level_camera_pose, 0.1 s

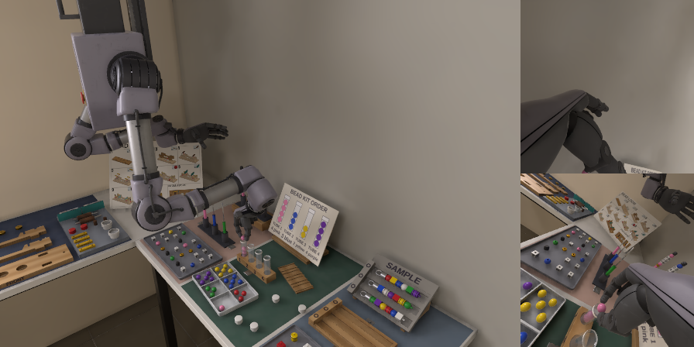R -77 697 1054, 0 100 0, -54 0 84, 5, tips 15 33 124, 22 62 125, 5 44 63, -12 42 56, -28 40 51. L -196 456 1387, 75 22 -62, -65 37 -66, 96, tips 15 12 123, 26 -105 124, 5 -106 125, -16 -106 121, -40 -102 103. Base. Camera 1560, -1 41 91, 100 3 0
R481674514500600500446500584005t500500500i500500500m500500500r500500500l500500500 L451614597575522438435537434096t500500500i500500500m500500500r500500500l500500500 B500500500

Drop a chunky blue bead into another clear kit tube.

R481674514500600500446500584006i500501500m500499501l500500501
